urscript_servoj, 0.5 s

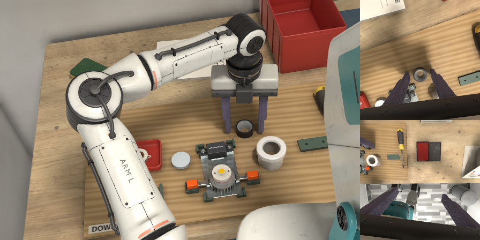R joints 135 40 -84 100 -47 115 -109, 326 -180 263, 0 0 -100, 0 -100 0, 128. L joints 117 30 -111 92 113 -83 55, 482 143 34, 0 0 -100, -3 -100 0, 60. Torso joints 280. Camera -187 160 871, 63 12 -77, 5 -99 -11
servoj([2.3518, 0.7050, -1.4727, 1.7374, -0.8222, 2.0111, -1.9016]) # right
rq_move(0) # right
servoj([2.0339, 0.5289, -1.9335, 1.6103, 1.9651, -1.4509, 0.9573]) # left
rq_move(135) # left
set_torso([0.280])

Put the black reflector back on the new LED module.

servoj([2.0252, 0.5299, -1.9358, 1.6185, 1.9556, -1.4403, 0.9639]) # left
rq_move(215) # left
